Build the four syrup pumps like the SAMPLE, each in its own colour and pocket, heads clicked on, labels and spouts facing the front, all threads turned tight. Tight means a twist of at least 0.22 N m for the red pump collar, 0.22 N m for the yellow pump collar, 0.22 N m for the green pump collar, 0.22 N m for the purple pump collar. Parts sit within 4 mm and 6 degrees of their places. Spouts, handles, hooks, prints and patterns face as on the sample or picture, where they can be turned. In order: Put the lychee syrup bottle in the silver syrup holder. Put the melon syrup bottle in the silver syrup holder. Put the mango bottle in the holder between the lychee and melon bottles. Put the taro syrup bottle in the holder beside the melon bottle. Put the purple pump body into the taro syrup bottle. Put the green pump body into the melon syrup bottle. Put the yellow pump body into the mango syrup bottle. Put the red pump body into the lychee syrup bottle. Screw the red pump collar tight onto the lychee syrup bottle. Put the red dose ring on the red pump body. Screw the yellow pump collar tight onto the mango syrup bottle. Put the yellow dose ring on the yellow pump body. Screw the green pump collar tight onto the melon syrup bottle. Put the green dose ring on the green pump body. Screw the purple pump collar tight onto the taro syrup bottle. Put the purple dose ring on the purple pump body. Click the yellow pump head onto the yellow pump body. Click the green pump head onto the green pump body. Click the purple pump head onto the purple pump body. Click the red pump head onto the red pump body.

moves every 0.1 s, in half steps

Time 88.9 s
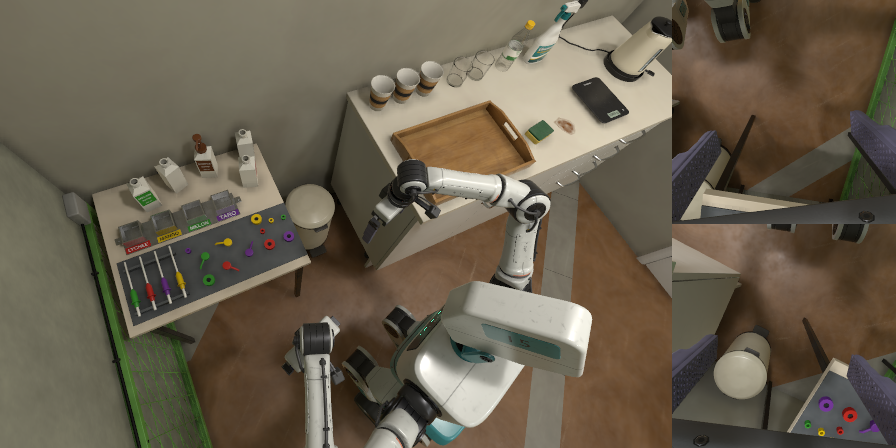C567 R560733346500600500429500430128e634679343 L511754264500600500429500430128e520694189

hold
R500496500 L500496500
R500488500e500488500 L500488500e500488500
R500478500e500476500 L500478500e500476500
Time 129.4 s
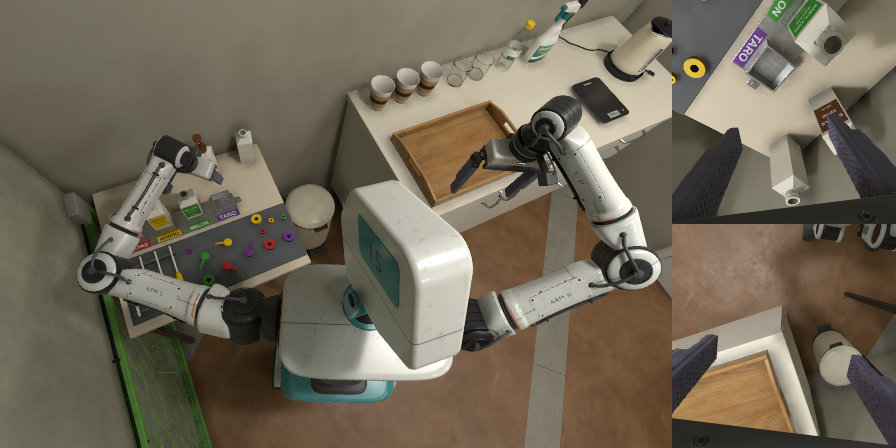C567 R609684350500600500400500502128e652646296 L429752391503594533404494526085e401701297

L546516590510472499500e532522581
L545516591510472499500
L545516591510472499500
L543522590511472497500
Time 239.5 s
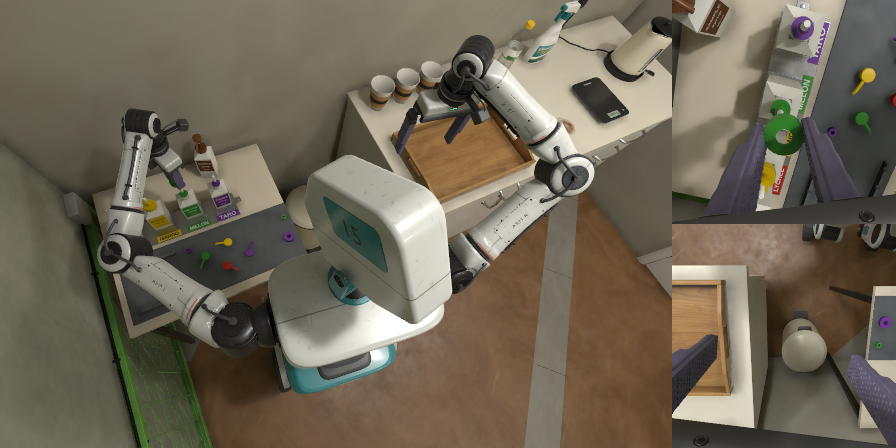C567 R576684381500600500404500471128e633646343 L408750381500600500576500435036e406703309

L496506507502490501500
hold
hold
L498526499
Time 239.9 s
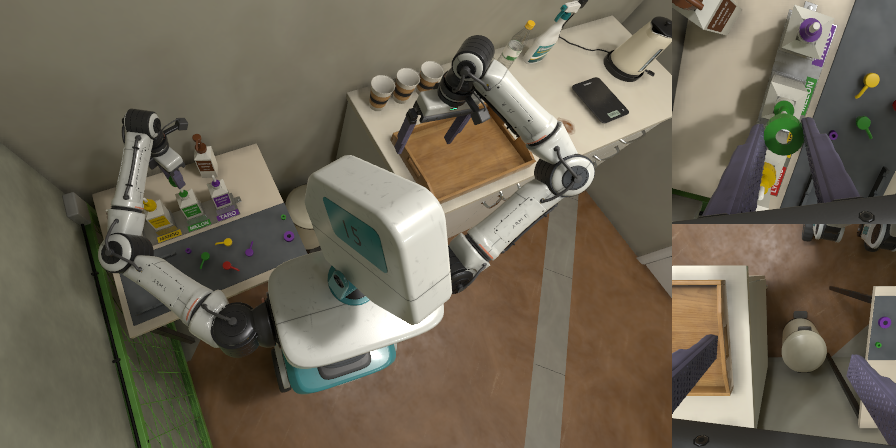C567 R576684381500600500404500471128e633646343 L408751381500600500578500437036e407703309

L498552499
L498568499
L500570500
L501556498
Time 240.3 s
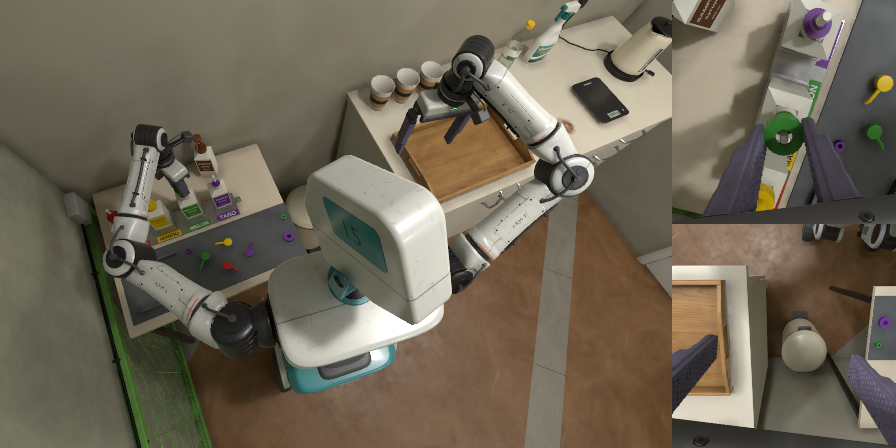C567 R576684381500600500404500471128e633646343 L407766381500600500578500437036e407709307

L500540500
L500530500
L502524501
L500514500
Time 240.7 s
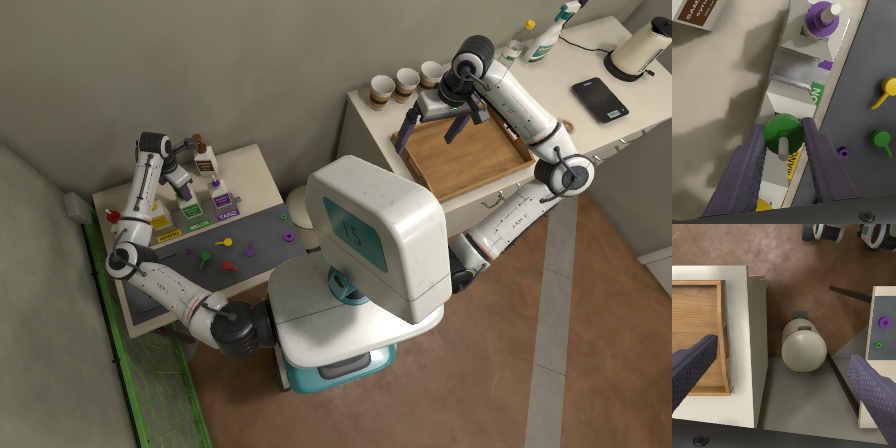C567 R576684381500600500404500471128e633646343 L407771381500600500578500437036e407713307

hold
hold
hold
L500504500500548500500e497492498
L500506500500598500500
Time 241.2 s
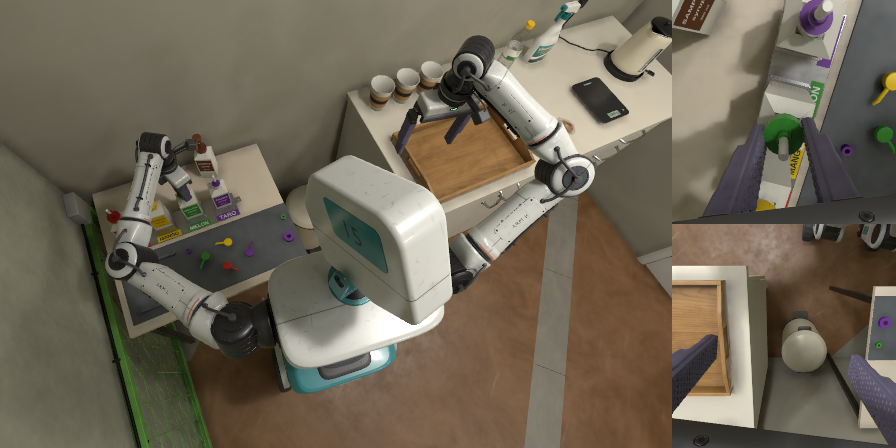C567 R576684381500600500404500471128e633646343 L407771381500600500568500427036e407712306

L500506500498614499500
L500506500498616499500
L500506500500616500500
L500506500500616500500e497490498
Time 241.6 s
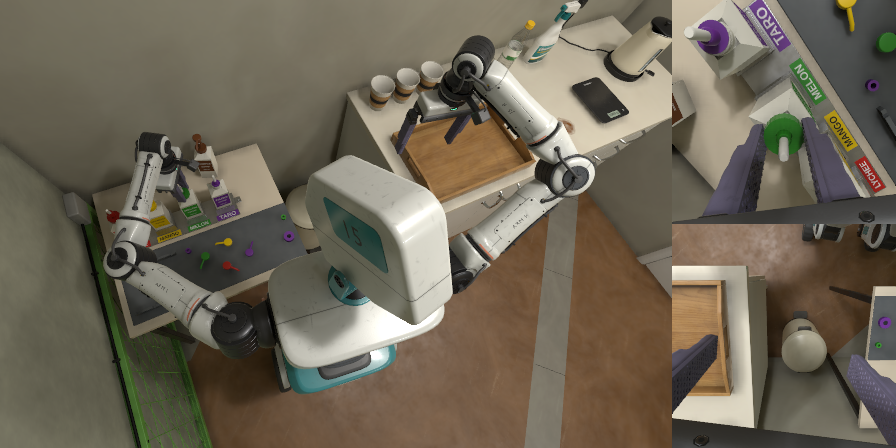C567 R576684381500600500404500471128e633646343 L407771381500600500488500401036e406711306

L500506500500616500500
L500506500500616500500
L500506500500616500500
L500506500500616500500
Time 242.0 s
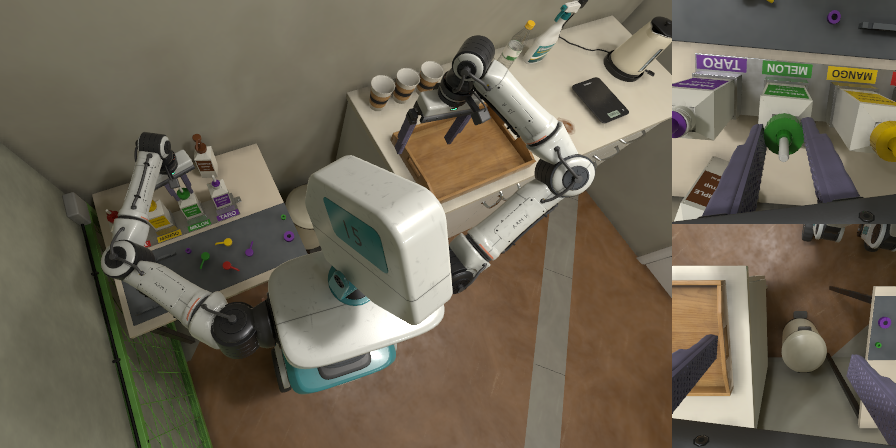C567 R576684381500600500404500471128e634646343 L407772381500600500416500446036e406709306

L500506500500616500500e498492499
L500506500500616500500
L500506500500616500500
L500506500500618500500
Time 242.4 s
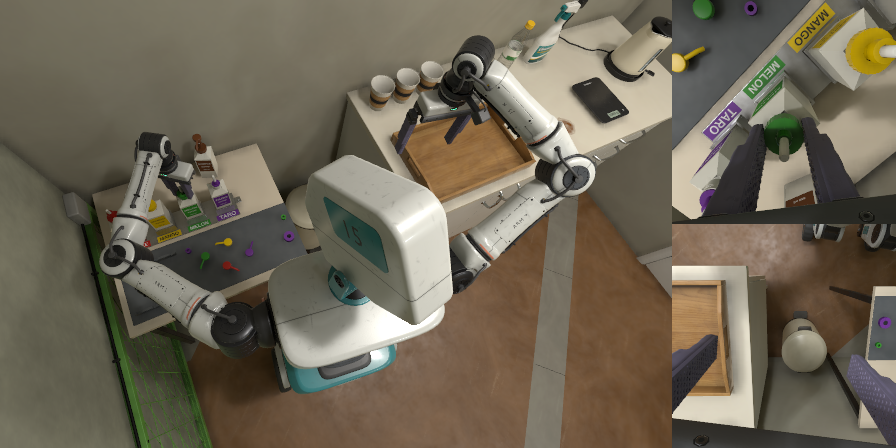C567 R576684381500600500404500471128e634646343 L407772381500600500405500530036e406708306

L500506500500618500500
L500506500500616500500e498494496
L500504500500616500500
L500504500500616500500
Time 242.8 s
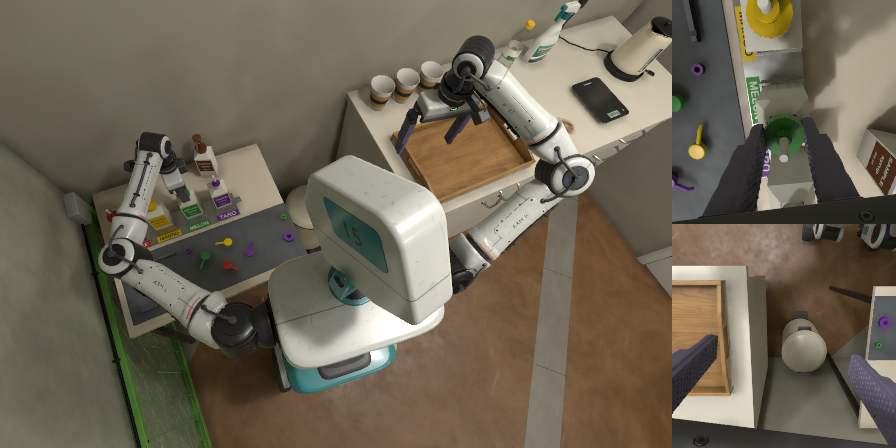C567 R576684381500600500404500471128e634646343 L407772381500600500463500593036e406707306

L500504500500616500500
L500504500500616500500e498492496
L500504500500616500500
L500504500500616500500
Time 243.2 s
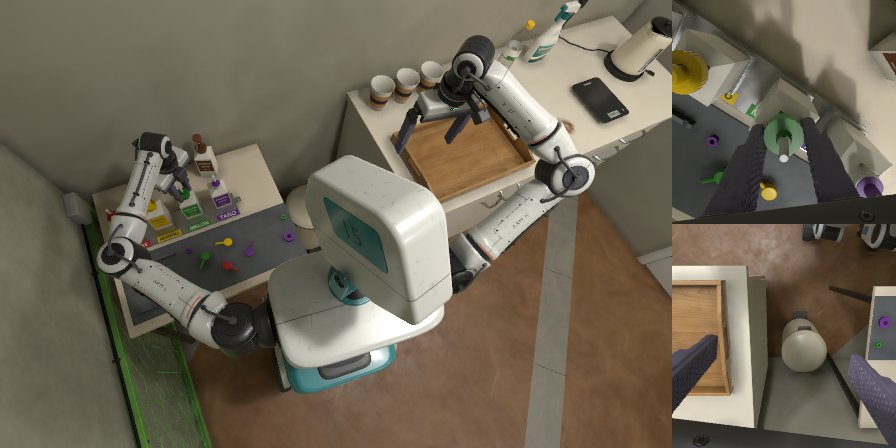C567 R576684381500600500404500471128e633646343 L407772381500600500548500588036e405706306

L500504500500616500500
L500504500500608500514
L500504500500568500500
hold
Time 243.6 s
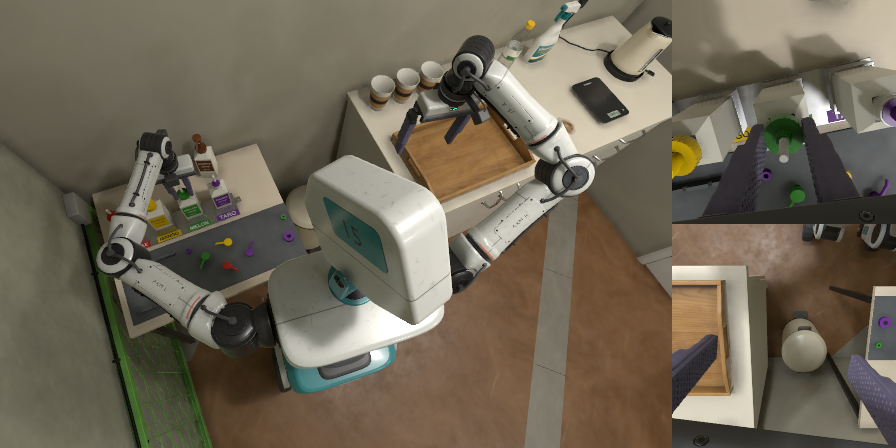C567 R576684381500600500404500471128e633646343 L407772381500600500594500534044e405706306

hold
hold
hold
L500500500500450500500e499496497
L500500500500400500500
